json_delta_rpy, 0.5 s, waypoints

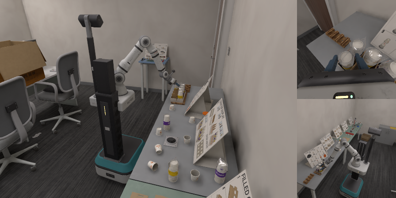R 454 -469 897, 58 -49 -64, -64 -77 1, 56. Base. Camera -1353 -864 1606, 84 33 -43, 37 -93 -1

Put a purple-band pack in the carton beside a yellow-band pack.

{"arm": {"position": {"x": -9.8, "y": 8.1, "z": 16.1}, "grip": 0.53}}
